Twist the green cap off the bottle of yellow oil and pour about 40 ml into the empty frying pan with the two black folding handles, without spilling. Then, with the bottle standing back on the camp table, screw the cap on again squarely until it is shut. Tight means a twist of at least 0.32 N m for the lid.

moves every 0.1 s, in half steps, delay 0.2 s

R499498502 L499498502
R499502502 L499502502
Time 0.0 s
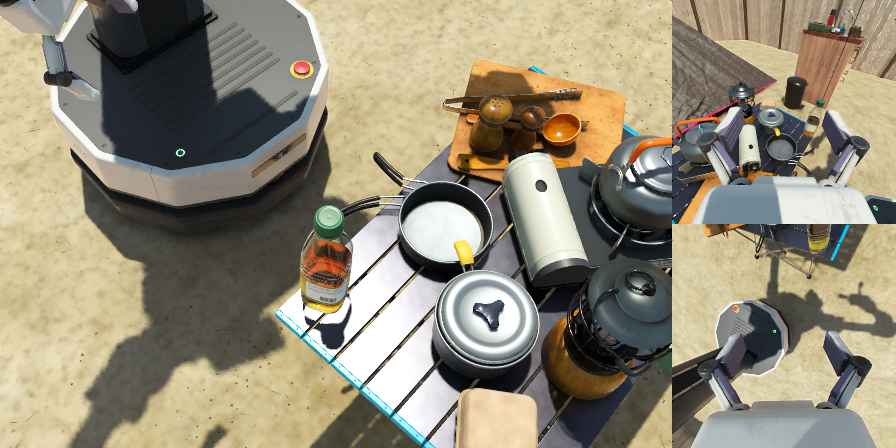C560 R447650392542590513471527408096e363553377 L569646439483507402402490516096e579565504

R499514502e505512498 L499514502e499518497
R499530502e502532501 L501530503e500534500
R499544502e504542500 L501544503e501548498
R499552502e515540494 L499552502e499556493
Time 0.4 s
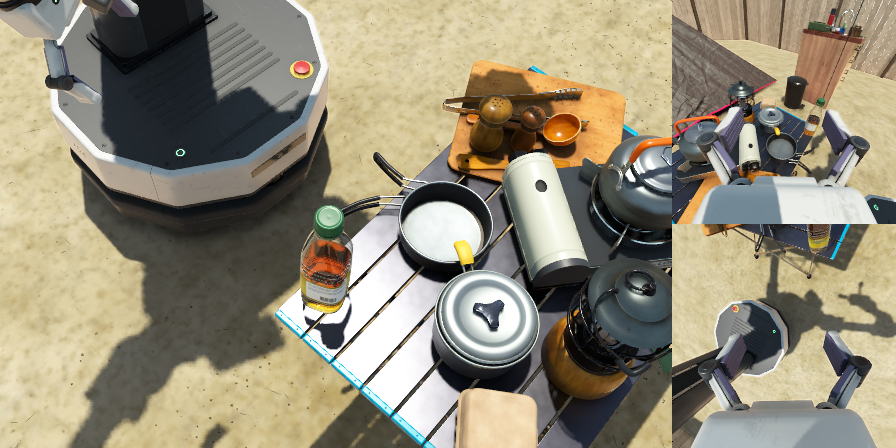C560 R447654392542590513471527408096e363556377 L569650439483507402402490516096e579568504

R499552502e516538493 L499554502e500556491
R499546502e511538497 L499546502e500548496
R498540503e505538498 L499540502e499544497
R498538503e505538498 L499538502e499544497
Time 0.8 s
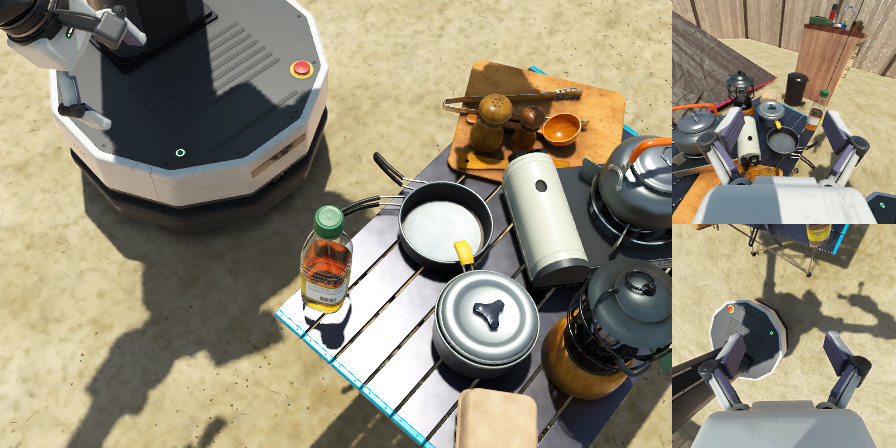C560 R447665392542590513471527408096e365566376 L569661439483507402402490516096e579580503

R499540502e505538498 L499540502e499544497
R499542502e505538498 L501542503e499544497
R499536502e502538501 L501536503e500540500
R499522502e493534505 L499522502e498528503
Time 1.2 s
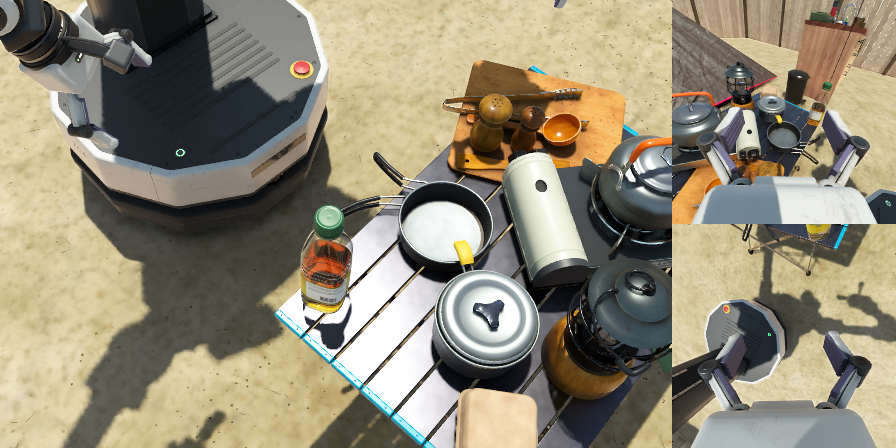C560 R447675392542590513471527408096e365575376 L569670439483507402402490516096e579589503

Re495514504 L499506502
hold
hold
hold
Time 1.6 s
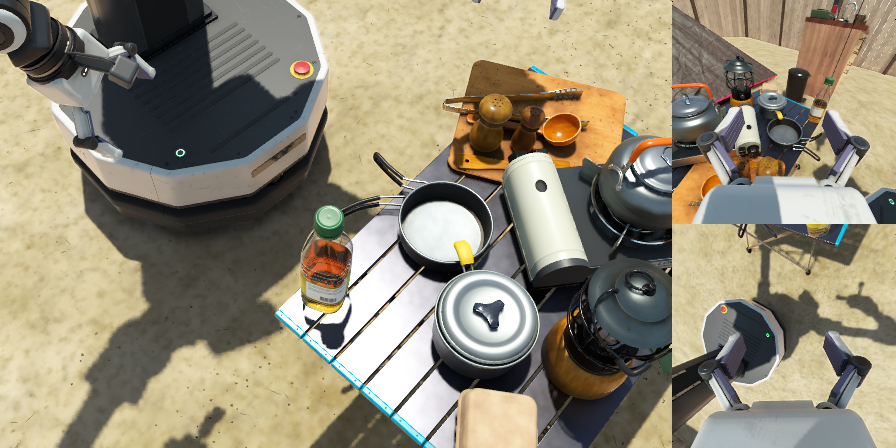C560 R447677392542590513472527408096e363580377 L569673439483507402402490516096e579591504

hold
R504500481496506500500
R513500457491510500500
R524496429486516497500
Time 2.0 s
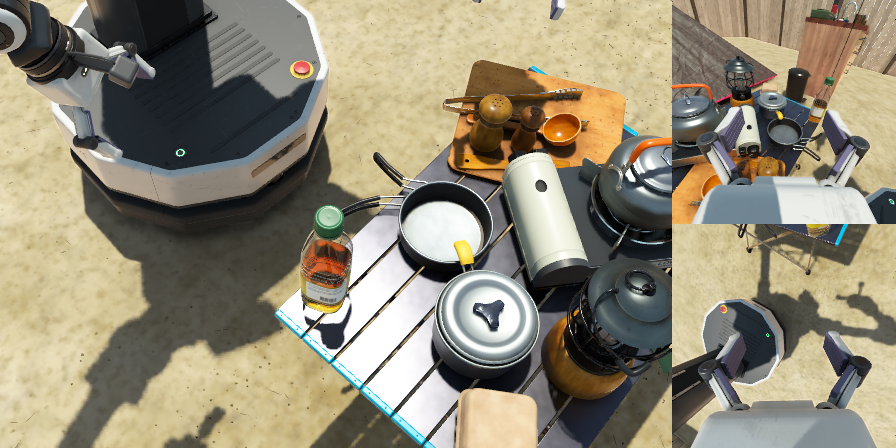C560 R448677391542590512470526408096e364579377 L569673439483507402402490516096e579592504

R537492406482520495500
R549486397481518494500
R559480396481514494500
R573476403477506501500
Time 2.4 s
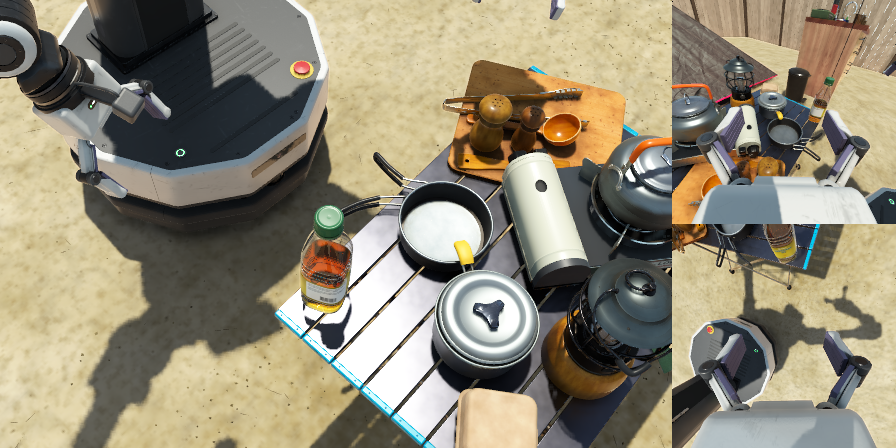C560 R455677372545589496459517410096e379568376 L569673439483507402402490516096e579592504

R586474417478498506500
R603478443495492502500
R614484465512490495500
R614496493518486508500
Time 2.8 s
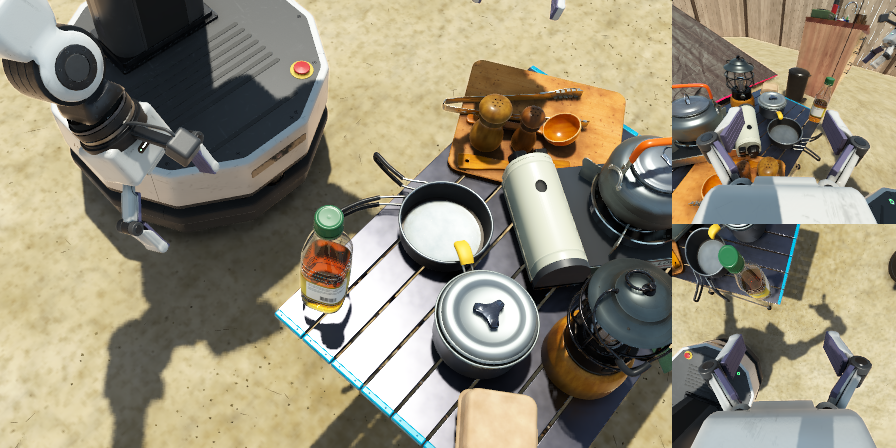C560 R474673355543589487459506409096e414557380 L570674439483507402402490516096e579592504

R607508519517482528500
R598522542509484544500
R585530553503488552500
R563528547497492546500
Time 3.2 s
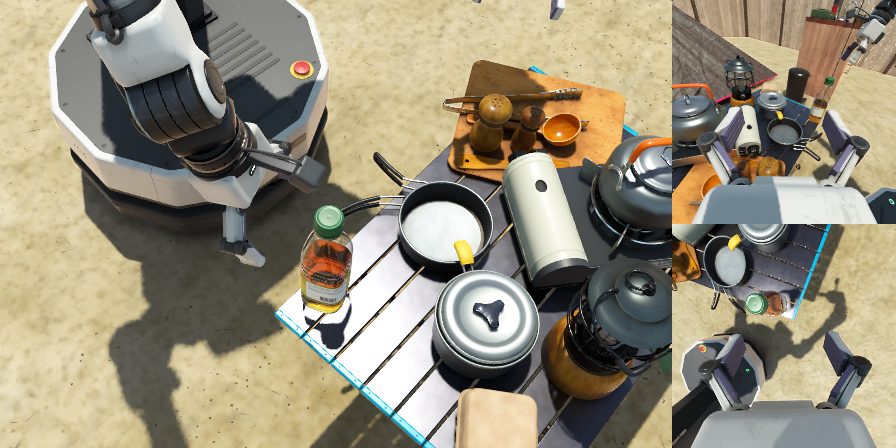C560 R497675358526597502468510406096e449560391 L570674439483507402402490516096e579592504

R539518533493496533500
R517508519496498516500
hold
hold
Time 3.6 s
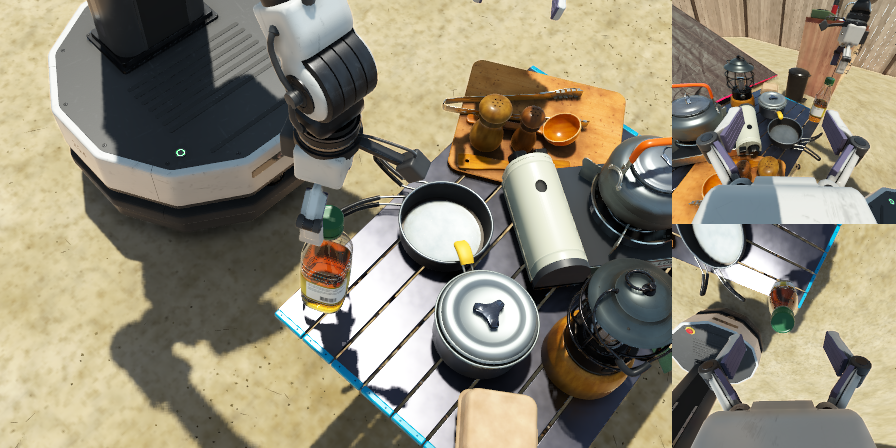C560 R507679365499600499470499405096e469567403 L570674439483507402402490516096e579592504

hold
hold
hold
hold
R496498500
